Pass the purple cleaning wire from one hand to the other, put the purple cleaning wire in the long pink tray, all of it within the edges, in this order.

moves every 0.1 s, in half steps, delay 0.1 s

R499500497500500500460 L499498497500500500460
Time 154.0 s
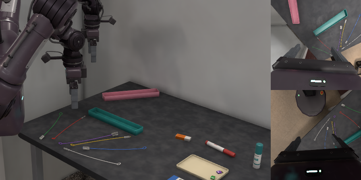C523 R449662601500600500481500598110e449565527 L456658705500600500518500402110e383576687

R503510499504506501460 L495510490495500496460e491508507
R510526502508516503460 L494528476488498487460e468522516
R516540502511524504500 L492546463482496480500e449544528
R518550502516530504460 L491556456476496478460
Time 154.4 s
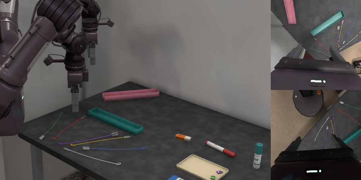C523 R452668602498600505492495600093e454568526 L455664701508599492520490402086e376581691

R519554505518532504460 L491560450475496476460
R523554506518532504460 L495558449476496474460
R523550506518532504460 L497552450477498476500
R521548508517534506500 L497542456479498482500
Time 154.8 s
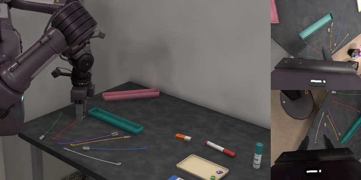C523 R457680604497598518517482597035e463577522 L455677690526593474518469407031e362598697

R521546508517534506500 L498526471485498488500
R520544509518532504500 L498508489
R521542512518532504500 L497500497499500497500
R520540514518532504500
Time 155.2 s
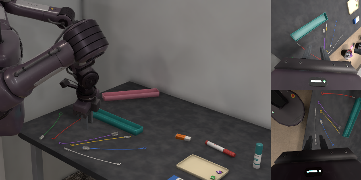C523 R462690607499595531541472587024e470587519 L455680687532589468517461409032e359599696

R519538513518532504500
R518536515518532504500
R518534515518534504500
R519532518518534504500
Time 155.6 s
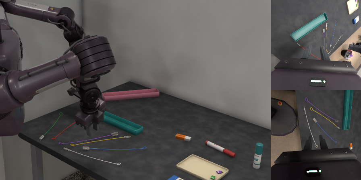C523 R466698610505590542563464569024e475596517 L454680687532589468517461409032e358599696

R519530518518532504500
R518528520518532504500e514538503
R516526521517532506500e512540507
R514524520517532506500e512544509
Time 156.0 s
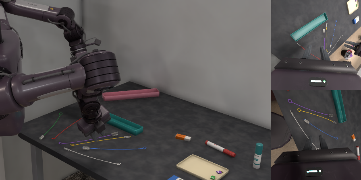C523 R470705615513585551579460547024e478605518 L454680687532589468517461409032e359599696

R516522521518534504500e511542506
R515520523518534504500e509542510
R514518524518532504500e508542514
R514516524518532504500
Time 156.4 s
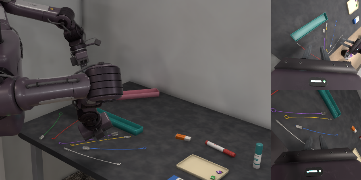C523 R474710621524578557589459520024e480614520 L454680687532589468517461409032e359599696

R514516526518532504500
R514514526518532504500
R511512528517532506500
R510508529517532506500
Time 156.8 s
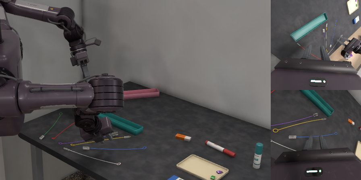C523 R477714627535572560592462492024e481624524 L454680687532589468517461409032e359599696

R510506529518534504500
R510506529518534504500
R510504531518532504500
R510502531518532504500
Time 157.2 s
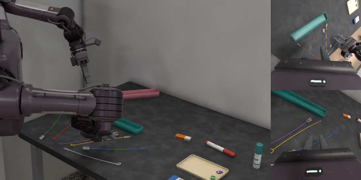C523 R480715634547566558588469465024e480634529 L454680687532589468517461409032e358599696

R509500533518532504500
R507498532517532506500
R507496534517532506500
R506494536516534504500
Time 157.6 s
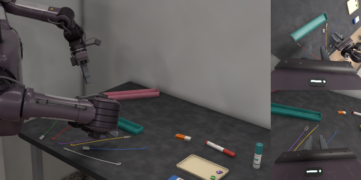C523 R482715642558561553577479440024e477645536 L454680687532589468517461409032e358599696

R506494536516534504500
R503492537518532504500
R503488537518532504500
R503488539517532506500
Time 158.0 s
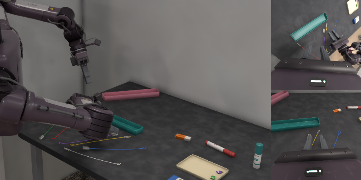C523 R484714651568558545560490421024e471655545 L454680687532589468517461409032e359599696

R502488535515530506500
R500490530514526503500
R499492519510516502500
hold
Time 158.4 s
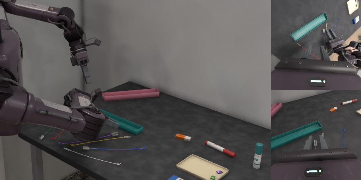C523 R484712658574556537544500410024e464659554 L454680687532589468517461409032e359599696

hold
hold
hold
hold
R496496499 L497496497
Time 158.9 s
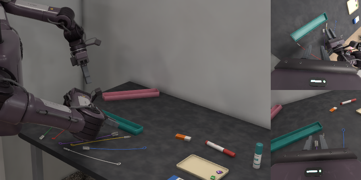C523 R484712658574556537544500410024e464659554 L454680687532589468517461409032e359599696

L495496496
hold
hold
hold
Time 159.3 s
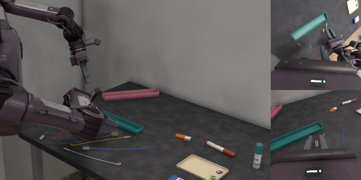C523 R484712658574556537544500410024e464659554 L454680687532589468517461409032e358599696

R501522496
R501542496 L499498497
R499546497501500498500
R499538497
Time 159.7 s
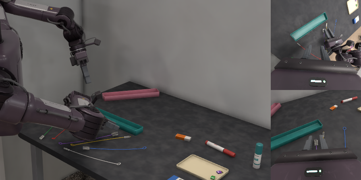C523 R484718658574556537544500410024e464659555 L454680687532589468517461409032e358599696

R499528497
R499520497
R497510497
hold
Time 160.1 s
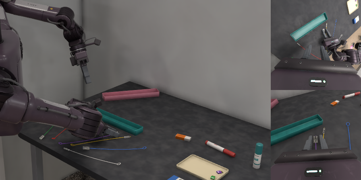C523 R484723658575555537544500410024e463659556 L454680687532589468517461409032e358599696

hold
R496502499
R496500499497500501496
hold
hold
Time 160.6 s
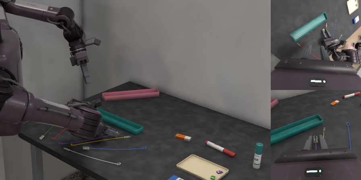C523 R484723658575555536544499410024e463659557 L454680687532589468517461409032e358599696

hold
R499500497500500500496
hold
R499500497500500500496
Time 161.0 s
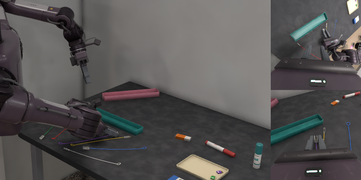C523 R484723658575555537544500410016e462659557 L454680687532589468517461409032e358599696

hold
R499500497500500500496
hold
R499496497 L500500496
R500478496 L504506482494500493500
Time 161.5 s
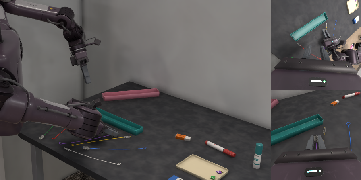C523 R484723658575555537544500410014e462659557 L454680687532589468517461409032e358599696

R501454496 L512514468488498487500
R505428498502500501500 L515518454481498482500
R511414498506504502500 L517522447478496479500
R532424501516510504500 L520524446477496476500
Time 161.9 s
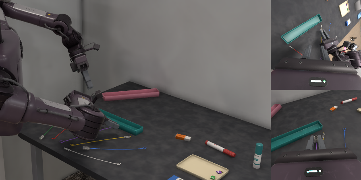C523 R486709658574556537543502410014e465659553 L458685678543580457513448416032e355602696

R549442505523514506500 L522526446475496476500
R557456506529518509500 L522524446475496476500
R559466507531518509500 L519524447477498476500
R557470506530516507500 L515520454482498480500
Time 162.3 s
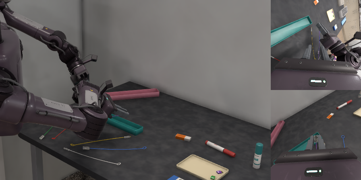C523 R498700659576553538531523408014e468656551 L463690667556562445504432427032e356607698

R556470506528516506500 L511514464484496486500
R549472505525516507500 L506506479490498492500
R539478504521512508500 L501502492
R519486501512506502500
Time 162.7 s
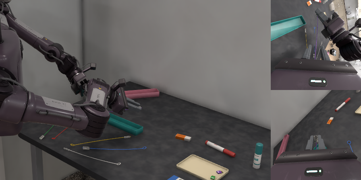C523 R509694661577550539519541411014e469655550 L465693662561554442500426433032e358610699

R505494498504502500500
hold
hold
hold
